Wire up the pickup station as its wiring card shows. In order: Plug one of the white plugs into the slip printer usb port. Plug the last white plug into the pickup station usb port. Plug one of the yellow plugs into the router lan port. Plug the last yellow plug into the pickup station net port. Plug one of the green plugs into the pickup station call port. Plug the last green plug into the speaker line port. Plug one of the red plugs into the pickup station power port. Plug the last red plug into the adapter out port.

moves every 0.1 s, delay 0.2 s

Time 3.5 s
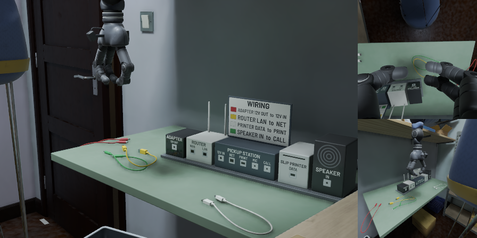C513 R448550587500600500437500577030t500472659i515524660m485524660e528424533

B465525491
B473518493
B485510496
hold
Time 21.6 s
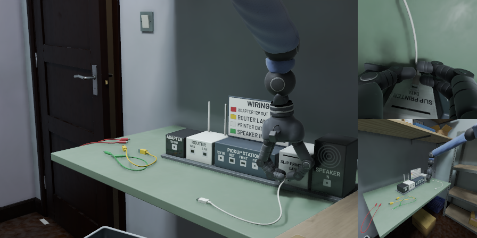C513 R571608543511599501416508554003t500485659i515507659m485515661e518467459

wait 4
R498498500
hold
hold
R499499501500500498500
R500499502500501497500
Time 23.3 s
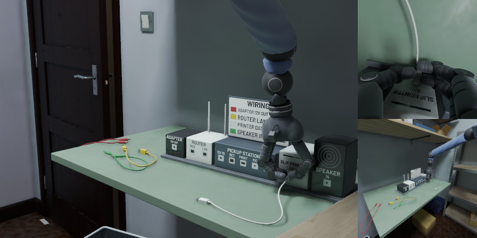C513 R573608545514599501417511555003t500486659i515507659m485515662e518468461

Rt500504498
hold
R498498499
R495498495
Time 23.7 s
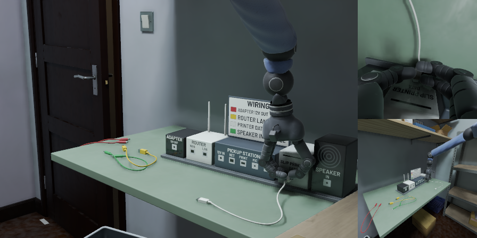C513 R574608546514599501417511555002t500486659i515506659m485516662e518467462

R491498491
R486499486500498501500
R481501483500496502500
R477505483499492504500
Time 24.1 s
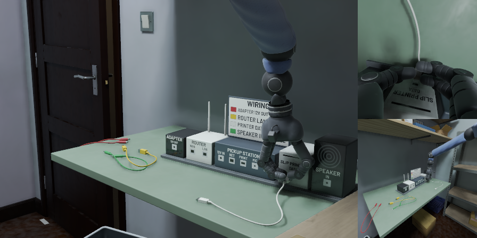C513 R572608544514599501417511555002t500486659i515506659m485516662e518467459

R474508486497488507500
R474510488496486509500
R476511490496486509500t500504497e501502509
R484511493497490506500t500505497i500499500m500492496
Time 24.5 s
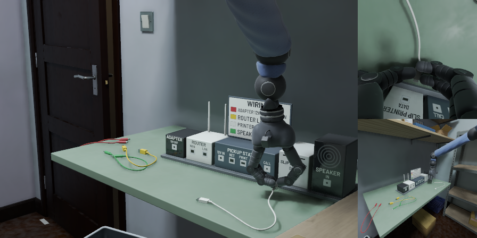C513 R561611537506600500409506542002t500486659i515506659m485516662e517467453

R492509497499495503500
R496505499t500503498i500501500m500493496
Ri500501500
hold
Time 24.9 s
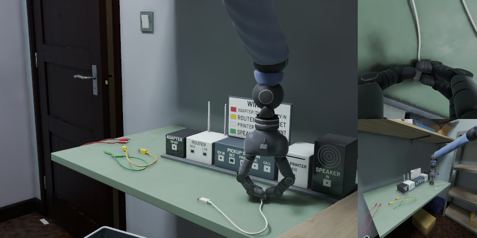C513 R555617534499600497405500530002t500486659i515506659m485516662e517468455

hold
Rt500502499m500496498
Rt500501500m500500501
Rt500498500i500501500m500502500
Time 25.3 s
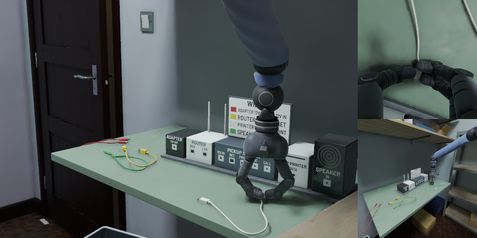C513 R555617534499600497405500530002t500486659i515507659m485515662e517468455

Rt500497500i500503500m500503500
Rt500495500i500505500m500505500
Rt500492500i500513501m500508499
Ri500512501m500505498
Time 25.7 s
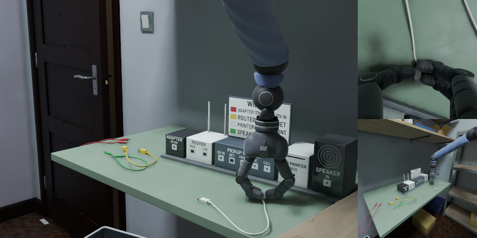C513 R555617534499600497405500530006t500484659i515508659m485517662e517468455

Ri500510501m500502498
hold
hold
hold
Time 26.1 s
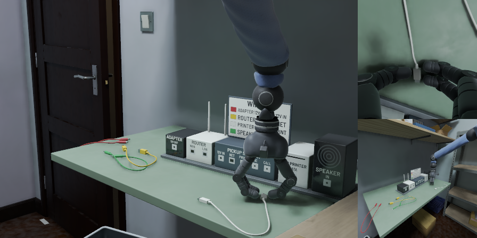C513 R555617534499600497405500530022t500477659i515521660m485523660e517468455

hold
hold
hold
R499498499501498501500
R499498497502494503500
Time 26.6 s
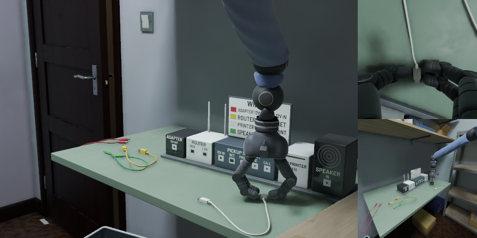C513 R555617534499600497405500530023t500476659i515522660m485522660e517468455

R499499495504490506500
R500499494505488508500
R500499494504490506500
R499498496503494504500
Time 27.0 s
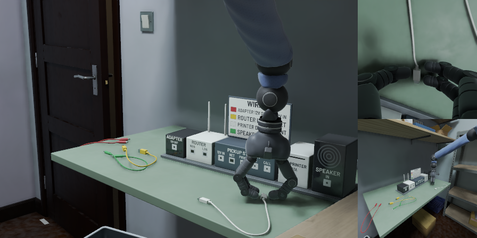C513 R555617533494600500402494521023t500476659i515522660m485522660e517468454

R499498498501497502500
hold
R498498500500500500500
hold
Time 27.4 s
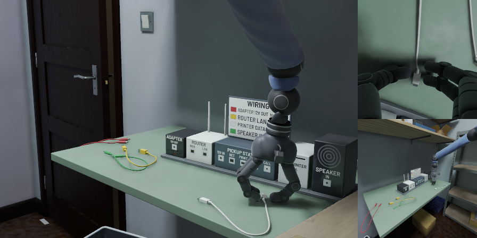C513 R555617531486599504402486510023t500476659i515522660m485522660e517468453

R499499500
hold
Rt500505500i500495500m500495500
R498498501
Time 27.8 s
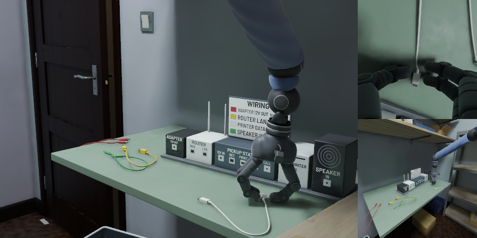C513 R555617531486599504402486510023t500476659i515522660m485522660e517469453

Ri500495500m500495500
Rt500502498i500499499m500499499
R498499500500500498500t500501500i500499500m500499500
R497500501499500494500t500501499i500498499m500498499
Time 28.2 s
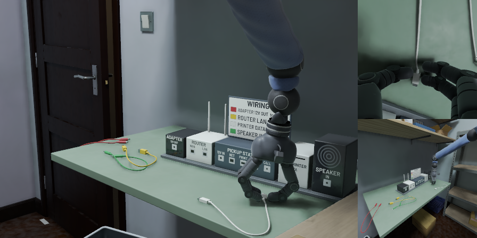C513 R555617531486599504402486510014t500481659i515518660m485518660e517469453

R497501501499500491500t500503498i500496499m500496499
R496502500499500491500t500501499i500499500m500499500
R496501500499500493500t500499501i500501501
hold
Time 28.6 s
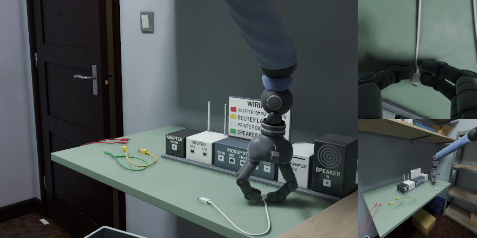C513 R555618531494600503401493510011t500483658i515516659m485516659e516468451

R499499500500500499500m500501501
hold
hold
hold
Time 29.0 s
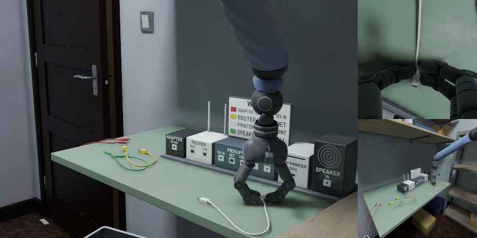C513 R555619531500600502401500510012t500482659i515516660m485516660e516468450

R498499500t500505500i500496500m500496500
Ri500495500m500495500
Rt500501500m500498500
R499499500i500495500m500500499
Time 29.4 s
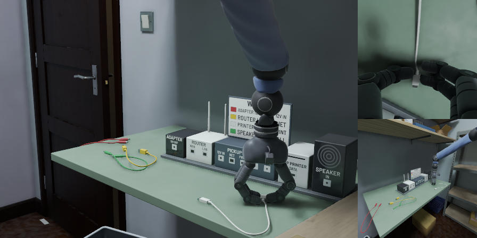C513 R555619531500600502401500510009t500484659i515515660m485515661e516468450

Rt500499499i500495500
Ri500495500
Rt500503499i500500499m500496499
R499498500t500506498i500500499m500494498
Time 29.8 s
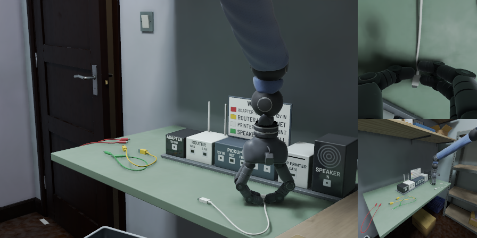C513 R555619531500600502401500510006t500483659i515509660m485516660e516468450

R499493500t500508496i500497497m500492497
R499485501500501500500e501494501
R500474501500505500500t500507496e501489498
R504465503500510500500m500492497e500488495
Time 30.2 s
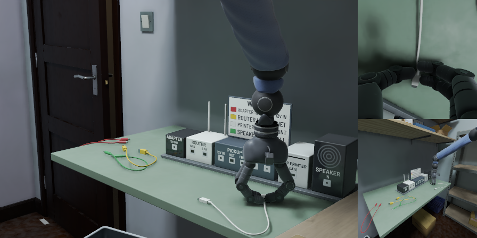C513 R555617531500600502401500510004t500485658i515507658m485515660e516467449

R515468508501520499500e500493499
R525478513502530499500t500507496e502500510
R527494518501527500500
R524507522501519500500
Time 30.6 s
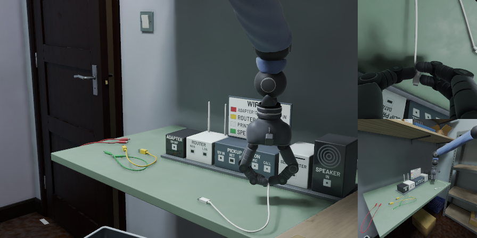C513 R560605533502600503406501534003t500485659i515506658m485515661e516463448

R516511518500510499500
R508507511500504499500
R502503505
hold
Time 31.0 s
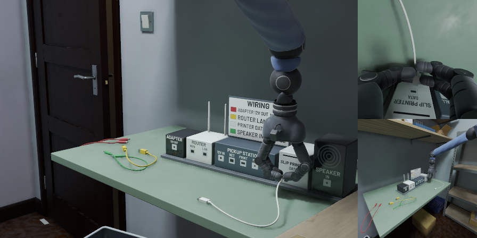C513 R570608542502600503417500556003t500485659i515506658m485515661e517467458

hold
hold
R500499502502500494500
R501499503504500489500
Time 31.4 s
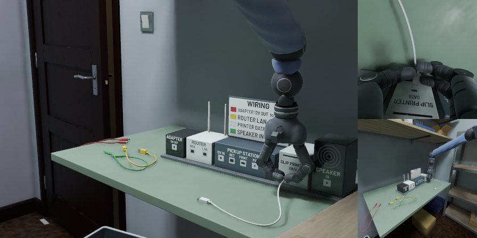C513 R570609542503600504418500557003t500485659i515506658m485515661e517468459

R500498502505500487500
R500497503505501488500
R499498502504501492500
R499498501
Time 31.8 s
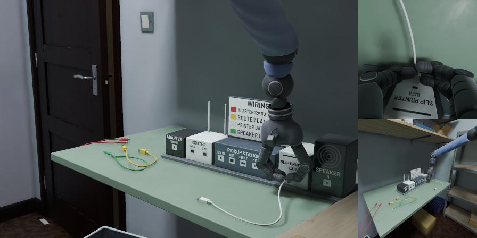C513 R571609543518598509418510557003t500485659i515506658m485515661e516468450

hold
hold
hold
hold
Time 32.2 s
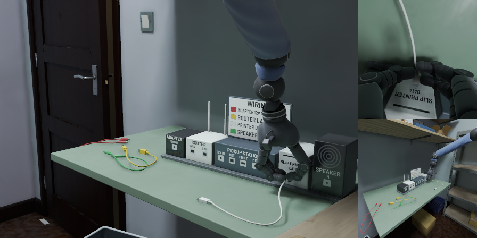C513 R572609544522597511419512558003t500485659i515506658m485515661e516468448

R499499501
R500500502
R500500503
R500499503
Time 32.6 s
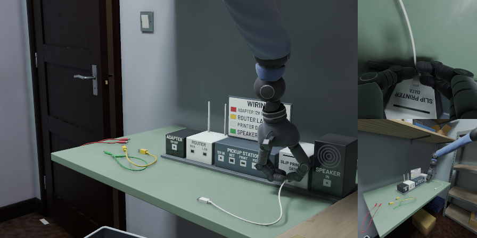C513 R572609544522597511419512558003t500485659i515506658m485515661e516469448

R500498502
R500497502
hold
hold
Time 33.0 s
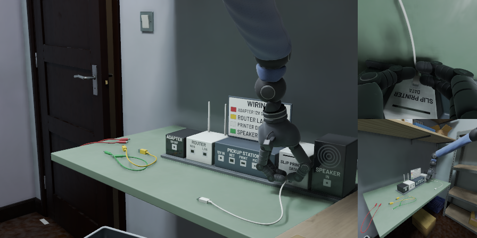C513 R572609544522597511419512558003t500485659i515506658m485515661e516469449

hold
R500497503499501501500
R501497504498501502500
R503497506498501501500
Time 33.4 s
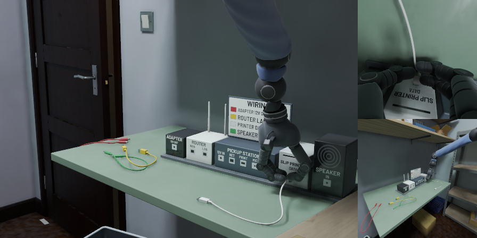C513 R572609545522597510419512558003t500485659i515506657m485515661e516469450

R504497507
R503497507
hold
hold
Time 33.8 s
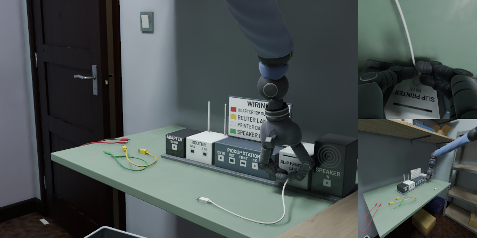C513 R574609546521597509420512559002t500485658i515505657m485516661e516469453

hold
R498498501t500507496i500499500m500491496e501499504
R497498500t500503497i500504501m500495497
R497498500t500495499i500512502m500503498
